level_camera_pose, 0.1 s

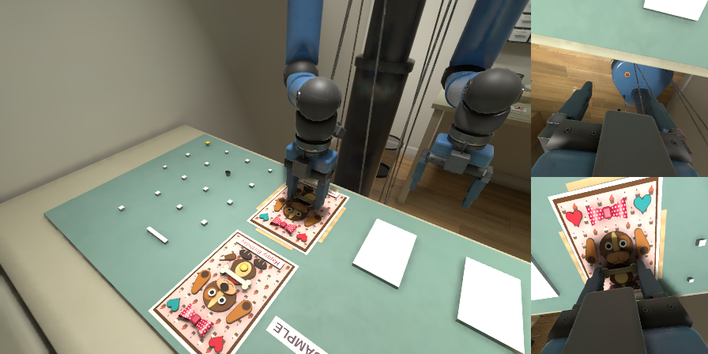R 95 386 455, 0 100 0, -81 0 59, 60. L 391 369 453, 0 100 0, -80 0 59, 94. Base. Camera 423, 1 59 81, 100 -1 0
R524597364500600500419500559060 L598592363500600500420500559094 B500500500

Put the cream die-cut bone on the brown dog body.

R524597364500600500420500560056
